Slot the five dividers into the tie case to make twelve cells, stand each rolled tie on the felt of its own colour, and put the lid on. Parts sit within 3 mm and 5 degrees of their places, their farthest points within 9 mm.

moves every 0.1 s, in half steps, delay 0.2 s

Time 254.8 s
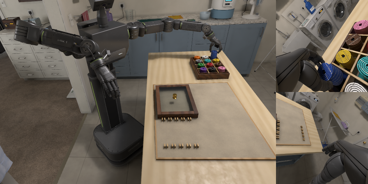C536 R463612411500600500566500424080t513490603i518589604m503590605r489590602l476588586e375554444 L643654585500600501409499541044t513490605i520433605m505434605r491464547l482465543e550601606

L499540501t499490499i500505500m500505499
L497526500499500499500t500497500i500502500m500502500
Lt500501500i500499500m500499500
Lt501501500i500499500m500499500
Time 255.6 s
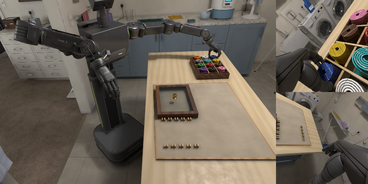C536 R463612411500600500565500424080t513490603i518589604m503590605r489590602l476588586e375554444 L643663585500600500409500541048t513492605i520431605m505432606r491464547l482465543e551604604

Lt500501500m500497500r500500503l500500502
L497498500r500501504l500501503
L497484500r500503504l501502503
L494468497t500499500r500502504l501502504
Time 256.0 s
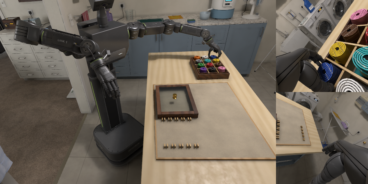C536 R463612411500600500566500424080t513490603i518589604m503590605r489590602l476588586e375554444 L643663585500600500409500541054t513494605i520428605m505427606r491464550l481465545e551604604

L482448481500502500500
L465436462500506500500i499501500r500500503l500500503
L442438431500510497500t500495500i499503500m500503499l500500501
L421450409500514497500t500498500i500502500m500502500r500500502l500500501
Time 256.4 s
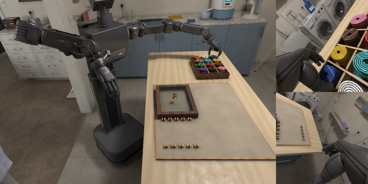C536 R463612411500600500565500424080t513490603i518589604m503590605r489590602l476588586e375554444 L642657583500600500409500542054t513494605i520428605m505427606r491466554l482467549e549602608

L408470392500516497500t500496500i500502500m500502500r500500501
L402484383500518497500t499500500
L398494379499518496500
L397498377499518496500t500499500
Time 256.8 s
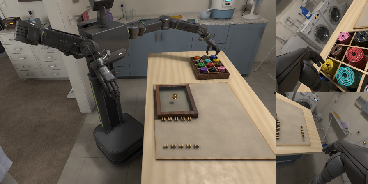C536 R463612411500600500565500424080t513490603i518589604m503590605r489590602l476588586e375554444 L630651569502600501413501549048t513490605i520430605m505430605r491467555l482467550e545598616

L397500377499520499500t501500500i500501500m500501500
L397502377499520499500t500499500i500502500m500502500
L397502377499520499500t500496500i500503500m500503500
L397502377500518497500t500498500i500502500
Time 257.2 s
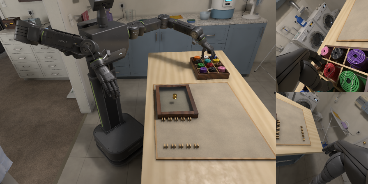C536 R463612411500600500565500424080t513490603i518589604m503590605r489590602l476588586e375554444 L615650550504600501418503557047t513490605i520431605m505431605r491467555l482467550e543597617

L397502377500518497500t500496500i500502500m500502500
L398502379500518497500t500499500i500501500
L398500379499518496500t500501500
L400500380499518496500t500500499
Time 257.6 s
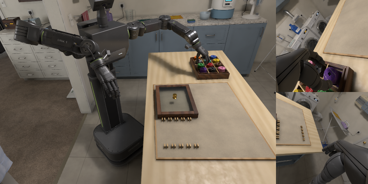C536 R463612411500600500565500424080t513490603i518589604m503590605r489590602l476588586e375554444 L600651532506600501423504564041t513487605i520433605m505433605r491467555l482467550e546599613

L400500380499518496500t500500499m500501500e536516436
L400500380500520497500t500499500
L400500380500520497500t500495500i500503500m500503499r500500499
L400500380500520497500t500499501i500502500m500502500r500499500
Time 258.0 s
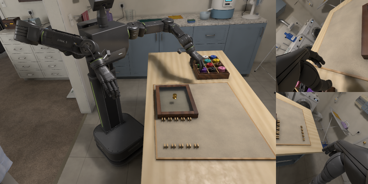C536 R463612411500600500565500424080t513490603i518589604m503590605r489590602l476588586e375554444 L585651513508600500430506571041t513487604i520434605m505434605r491467555l482467550e551602604

L400500380499518496500t500497500i500502500m500502500
L400502380499518496500t500501500i500501500
L397502380499518496500t499500500
L397502380500518497500t500501500e517520378
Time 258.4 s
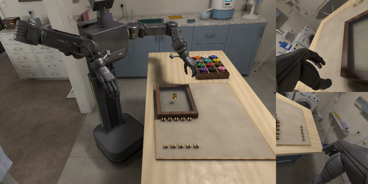C536 R463612411500600500565500424080t513490603i518589604m503590605r489590602l476588586e375554444 L571650495510599499437507578036t513484604i520436605m505436605r491466555l482467550e556605590

L400502380500516497500t500495500i500502500m500502500r500500499e509518369
L401504382500516497500t500499500m500501500r500501500e501516366
L408512392500516497500t500496500i500502500m500502500e493518378
L419518406499516496500t500501500i501500500m501500500e487518392
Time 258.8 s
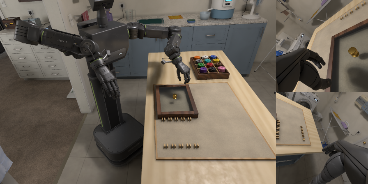C536 R463612411500600500565500424080t513490603i518589604m503590605r489590602l476588586e375554444 L556651477512599499444508583032t513483604i520438605m505438605r491466555l482467550e558609570

L440524433499514496500i500501500m500501500
L461530457499512496500t500501500
L480524478
hold
